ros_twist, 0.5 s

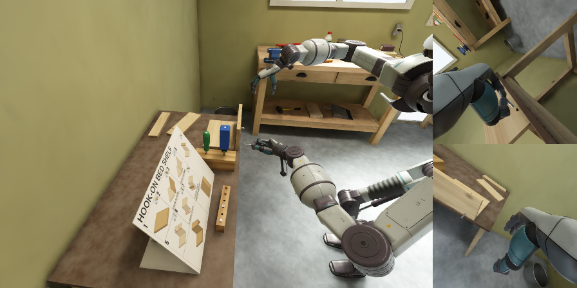R 682 -470 165, 0 -1 -100, 100 0 0, 90, tips 21 3 153, 30 113 155, 6 113 154. L 737 -126 15, 98 -19 -4, 20 95 26, 0, tips 24 -46 133, 27 -68 136, 9 -55 79. Base. Camera 812 788 727, 10 -78 -62, -99 -13 1

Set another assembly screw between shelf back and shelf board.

right_twist: {linear: {x: 0.000, y: 0.000, z: 0.000}, angular: {x: 0.00, y: 0.00, z: 0.00}}
right_gripper: {position: 0.091}
right_thumb: {thumb_x: 0.000, thumb_y: 0.000, thumb_z: 0.000}
right_index: {index_x: 0.000, index_y: 0.000, index_z: 0.000}
right_middle: {middle_x: 0.000, middle_y: 0.000, middle_z: 0.000}
left_twist: {linear: {x: 0.007, y: -0.001, z: -0.003}, angular: {x: 0.00, y: 0.00, z: 0.00}}
left_gripper: {position: 0.000}
left_thumb: {thumb_x: 0.001, thumb_y: 0.008, thumb_z: 0.004}
left_index: {index_x: 0.000, index_y: -0.008, index_z: 0.004}
left_middle: {middle_x: 0.000, middle_y: 0.000, middle_z: 0.003}
cmd_vel: {linear: {x: 0.000, y: 0.000}, angular: {z: 0.000}}
